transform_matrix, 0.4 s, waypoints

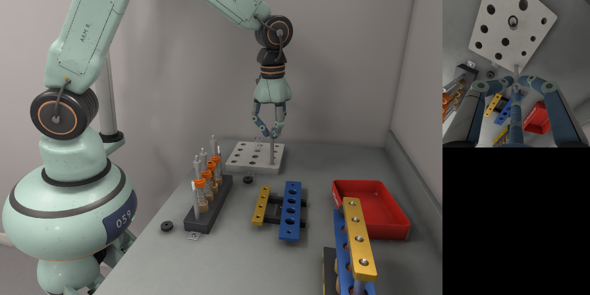R 436 188 121, -1 2 -100, 100 -2 -1, 11, tips 0 -14 146, 12 7 146, -12 7 146. Base. Camera 511 -525 406, -27 87 -41, 96 26 -7
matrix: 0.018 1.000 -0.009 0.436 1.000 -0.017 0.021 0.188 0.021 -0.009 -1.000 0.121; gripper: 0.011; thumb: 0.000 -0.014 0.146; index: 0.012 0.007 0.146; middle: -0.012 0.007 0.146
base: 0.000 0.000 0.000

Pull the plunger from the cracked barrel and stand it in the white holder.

matrix: 0.018 1.000 -0.007 0.436 1.000 -0.018 0.021 0.188 0.021 -0.008 -1.000 0.115; gripper: 0.000; thumb: 0.000 -0.015 0.146; index: 0.013 0.007 0.146; middle: -0.013 0.007 0.146
